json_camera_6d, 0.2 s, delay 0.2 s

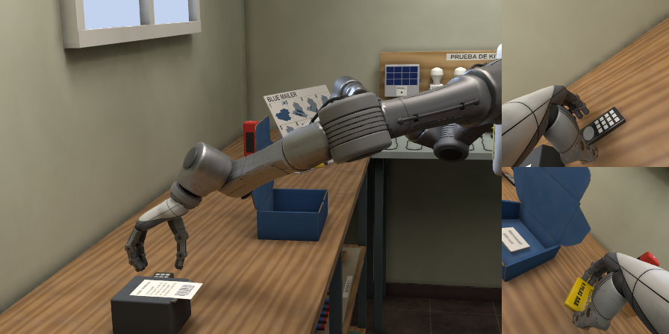R 182 -17 2154, 2 98 22, -100 4 -6, 57, tips 13 14 134, 25 87 135, 7 87 135, -12 87 131. L -184 195 1498, 4 98 21, 99 -1 -15, 60, tips 12 -13 134, 25 -90 136, 6 -89 135, -11 -90 132. Base. Camera 566, -3 -98 -21
{"right": {"position": [0.182, -0.017, 2.154], "rotation": [0.065, 0.213, -0.975, -0.998, 0.038, -0.059], "gripper": 0.057, "thumb": [0.013, 0.014, 0.134], "index": [0.025, 0.087, 0.135], "middle": [0.007, 0.087, 0.135], "ring": [-0.012, 0.087, 0.131]}, "left": {"position": [-0.184, 0.195, 1.498], "rotation": [0.143, -0.215, 0.966, 0.989, -0.009, -0.149], "gripper": 0.060, "thumb": [0.012, -0.013, 0.134], "index": [0.025, -0.090, 0.136], "middle": [0.006, -0.089, 0.135], "ring": [-0.011, -0.090, 0.132]}, "base": [0.000, 0.000, 0.000]}

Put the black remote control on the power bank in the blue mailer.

{"right": {"position": [0.183, -0.018, 2.154], "rotation": [0.066, 0.213, -0.975, -0.998, 0.039, -0.059], "gripper": 0.042, "thumb": [0.011, 0.037, 0.130], "index": [0.025, 0.075, 0.134], "middle": [0.006, 0.080, 0.134], "ring": [-0.011, 0.083, 0.131]}, "left": {"position": [-0.194, 0.200, 1.496], "rotation": [0.134, -0.211, 0.968, 0.990, -0.002, -0.138], "gripper": 0.060, "thumb": [0.013, -0.013, 0.134], "index": [0.025, -0.090, 0.136], "middle": [0.006, -0.090, 0.135], "ring": [-0.011, -0.090, 0.132]}, "base": [0.000, 0.000, 0.000]}
